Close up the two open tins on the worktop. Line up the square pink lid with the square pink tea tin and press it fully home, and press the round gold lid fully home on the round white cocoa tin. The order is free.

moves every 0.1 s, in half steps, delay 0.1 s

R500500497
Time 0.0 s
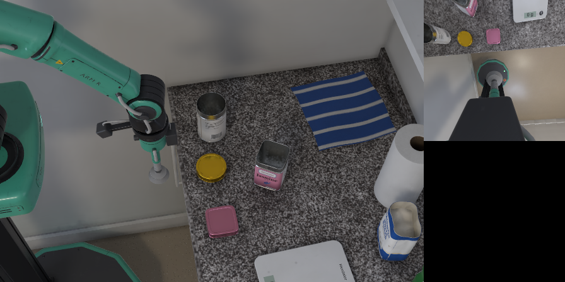C557 R470785419500600500517500402040e408666418

R508514499
R522534501501500498500
R535560503504500498500
R546578504
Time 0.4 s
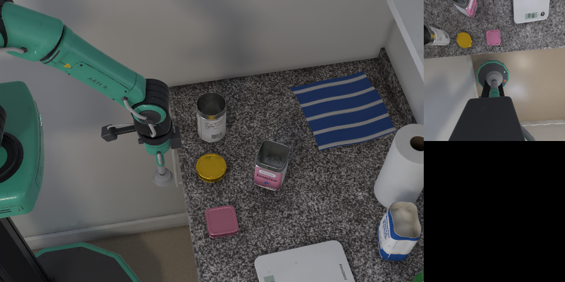C557 R473789419501600501517500402040e412667418

R552586503502500497500
R554586504504500495500
R551586505504500495500
R552588503504500495500
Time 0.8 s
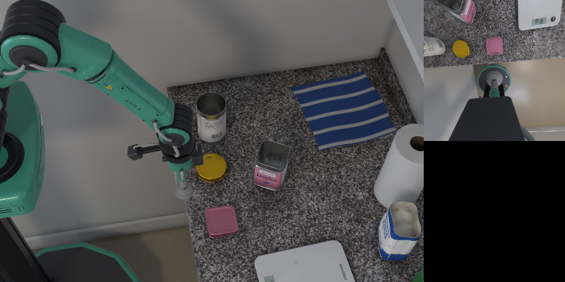C557 R484808421502600503517503402040e429677418

R551588505502500494500
R551586505502500494500
R546584504504500495500
R543576502504500495500
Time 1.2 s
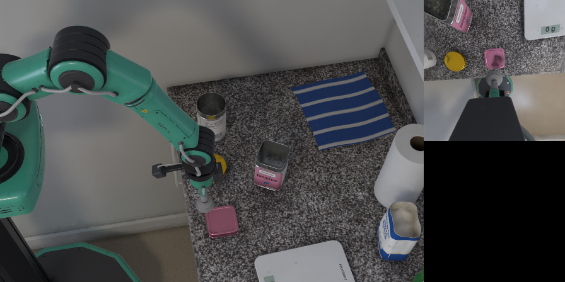C557 R496829422504600505517504402040e448696418

R536562501504500495500
R526546502504500495500
R514528501
hold
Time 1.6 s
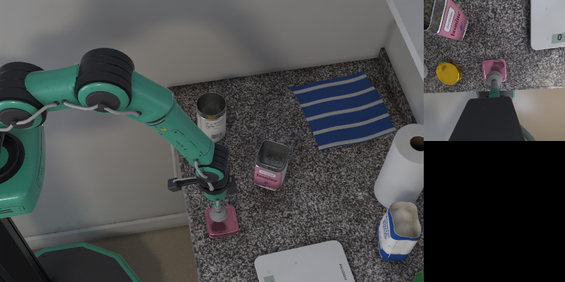C557 R502839423505600507517506402040e453704418

R501500498500500497500
hold
hold
R498516499
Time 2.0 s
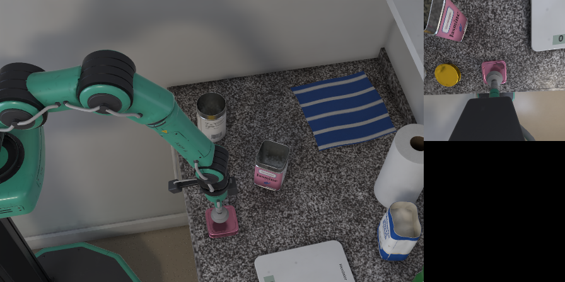C557 R503840423506600507518505402040e454706418

R498544499501500498500
R497554500
R498544499
R500526500
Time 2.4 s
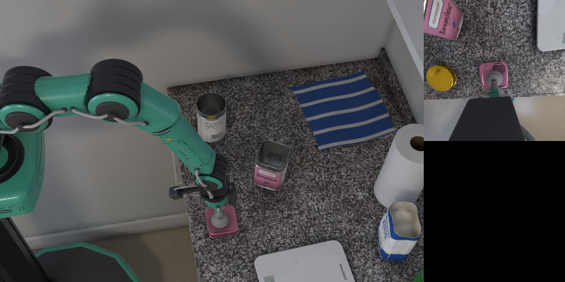C557 R503848423507600507518506402040e456712418

R498516499
R498510499
R497506498
R497504498
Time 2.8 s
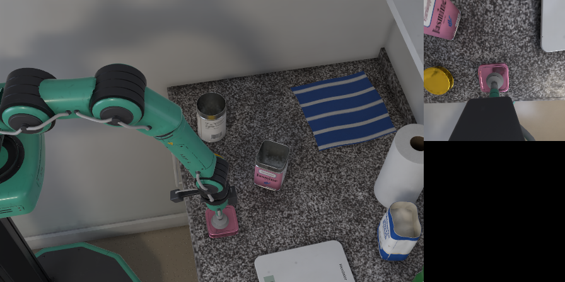C557 R503851423507600507518506402040e458715418

hold
R496502499500500500460
hold
hold
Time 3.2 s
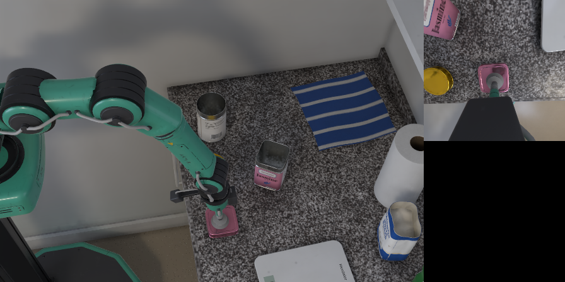C557 R503852423507600507518505402040e458715418

hold
hold
hold
R508502499
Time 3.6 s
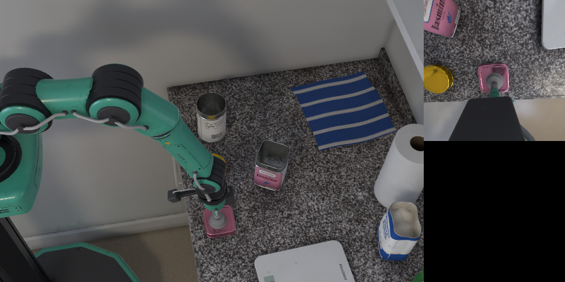C557 R502851423507600507518505402000e458716418

hold
hold
hold
hold
hold
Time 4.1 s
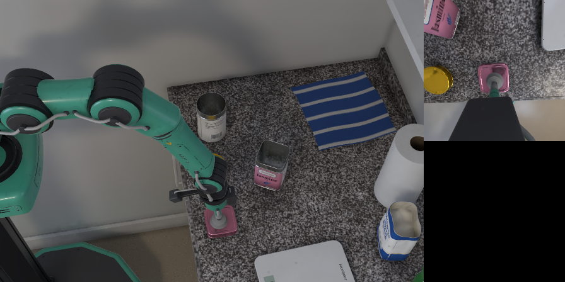C557 R502852423507600507518505402000e458716418

hold
R505502496
hold
R504502498
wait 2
R504478501502504501500
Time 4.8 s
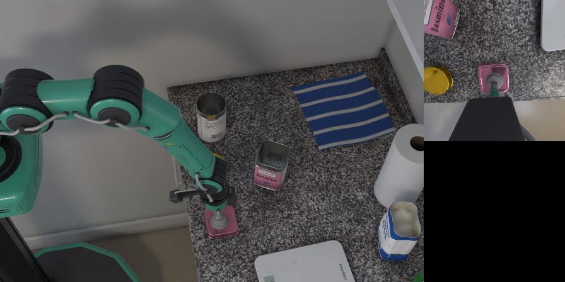C557 R503852423507600507518505402000e458716418

R508452503503508500500
R515424511501514498500
R519412518501518498500
R533404529503522500500
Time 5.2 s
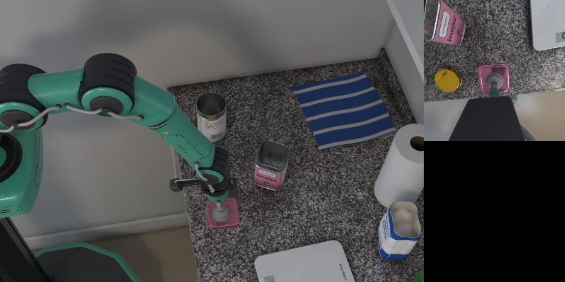C557 R504840425509599507510506401000e455709418

R543408539503524500500
R557420551503524500500
R566434562501524498500
R573450573501524498500
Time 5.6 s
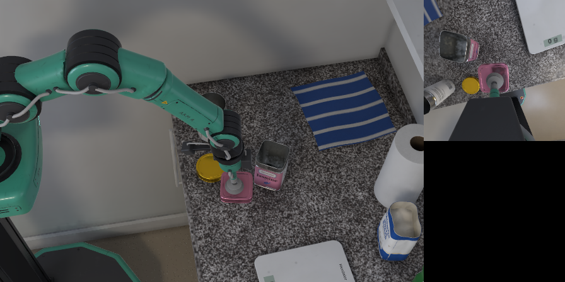C557 R514821434510599506493507400000e451699423

R576464575501522498500
R576480572504522498500
R569490565502524497500
R554498551504524495500
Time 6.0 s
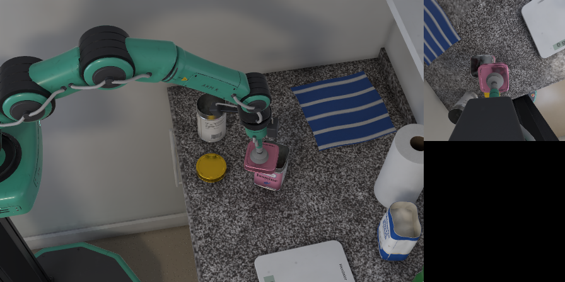C557 R528814450511599505476507403000e454706431

R540500537504522495500
R523502519
R511502505501504498500
hold
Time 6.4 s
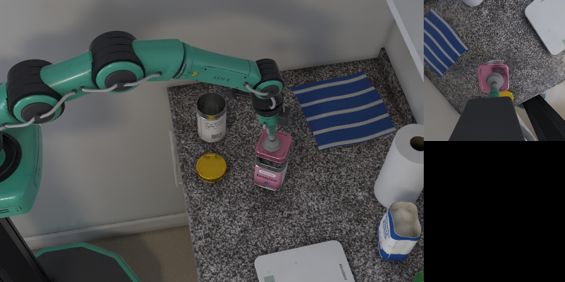C557 R535814457513599504465509407000e457714436

hold
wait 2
R506502499
hold
hold
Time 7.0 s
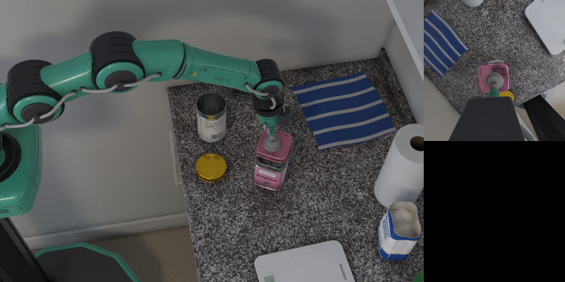C557 R535814457513599504464509407000e457714436

hold
R500526500
R497548500
R497546500
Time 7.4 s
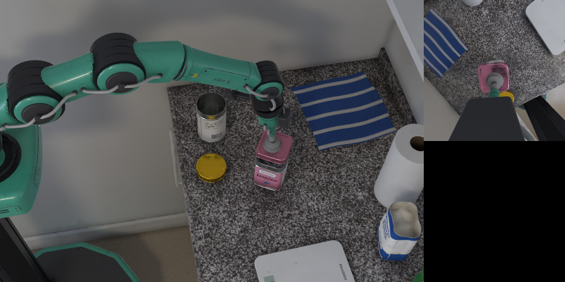C557 R534817457513599504464509407000e457715436

R504524501
R503514500
R503510500
R507506500
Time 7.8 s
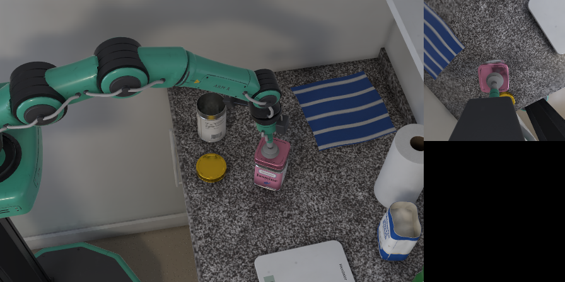C557 R534823457513599504464509407000e458718436

R509504501
R509504501
R509504501
R506508499
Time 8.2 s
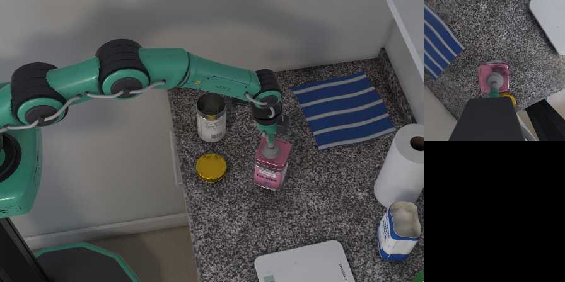C557 R535823457513599504465509407000e459720436

R506508499
R503512500498500503500
R501512498497500508500
hold
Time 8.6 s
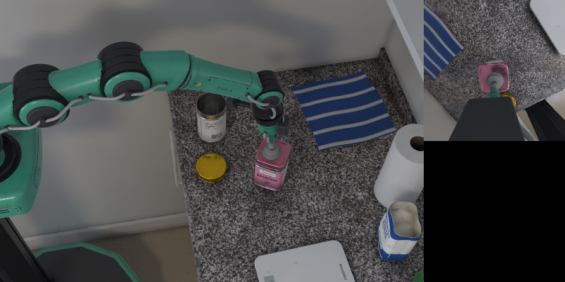C557 R535825457511599503464507407000e459722437

hold
hold
hold
hold
